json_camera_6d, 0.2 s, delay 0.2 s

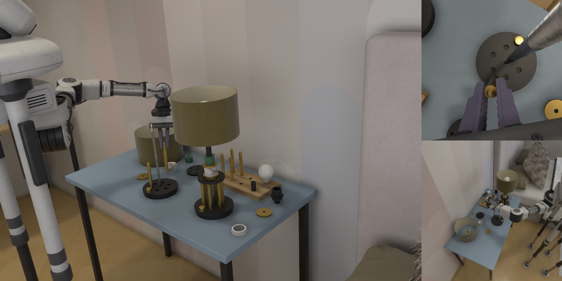R -191 21 1722, 5 100 0, -100 5 3, 13. Base. Camera 802, -8 -93 -35
{"arm": {"position": [-0.191, 0.021, 1.722], "rotation": [-0.033, 0.004, -0.999, -0.998, 0.045, 0.033], "gripper": 0.013}, "base": [0.000, 0.000, 0.000]}

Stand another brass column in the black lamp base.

{"arm": {"position": [-0.243, 0.058, 1.732], "rotation": [-0.044, 0.026, -0.999, -0.997, 0.064, 0.045], "gripper": 0.000}, "base": [0.000, 0.000, 0.000]}
